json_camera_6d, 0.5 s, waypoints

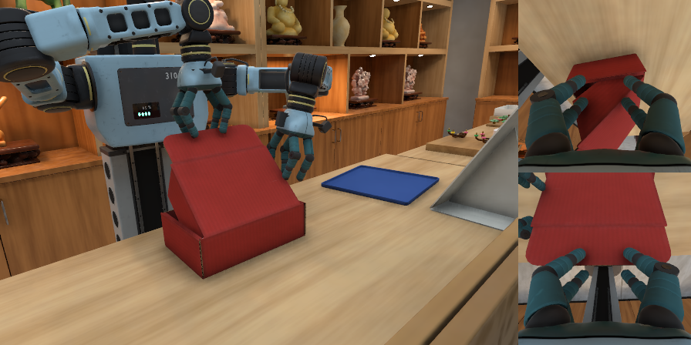R -114 -92 722, 7 97 23, -79 20 -58, 50, tips 18 -33 131, 19 33 131, -19 33 131, -19 -32 131. L 59 -5 767, -21 97 15, 44 23 -87, 50, tips 18 33 131, 19 -33 131, -19 -33 131, -19 34 132. Base. Camera 342, -4 -96 -28
{"right": {"position": [-0.114, -0.092, 0.722], "rotation": [0.612, 0.135, -0.779, -0.787, 0.197, -0.584], "gripper": 0.050, "thumb": [0.018, -0.033, 0.131], "index": [0.019, 0.033, 0.131], "middle": [-0.019, 0.033, 0.131], "ring": [-0.019, -0.032, 0.131]}, "left": {"position": [0.059, -0.005, 0.767], "rotation": [0.873, 0.117, 0.474, 0.440, 0.231, -0.868], "gripper": 0.050, "thumb": [0.018, 0.033, 0.131], "index": [0.019, -0.033, 0.131], "middle": [-0.019, -0.033, 0.131], "ring": [-0.019, 0.034, 0.132]}, "base": [0.000, 0.000, 0.000]}

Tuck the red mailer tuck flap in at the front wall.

{"right": {"position": [-0.132, -0.045, 0.777], "rotation": [0.610, 0.130, -0.781, -0.788, 0.205, -0.581], "gripper": 0.050, "thumb": [0.019, -0.034, 0.132], "index": [0.019, 0.033, 0.131], "middle": [-0.019, 0.033, 0.131], "ring": [-0.019, -0.033, 0.131]}, "left": {"position": [0.049, 0.011, 0.678], "rotation": [0.984, 0.119, -0.134, -0.157, 0.221, -0.963], "gripper": 0.051, "thumb": [0.018, 0.033, 0.131], "index": [0.019, -0.034, 0.131], "middle": [-0.019, -0.032, 0.131], "ring": [-0.019, 0.033, 0.131]}, "base": [0.000, 0.000, 0.000]}
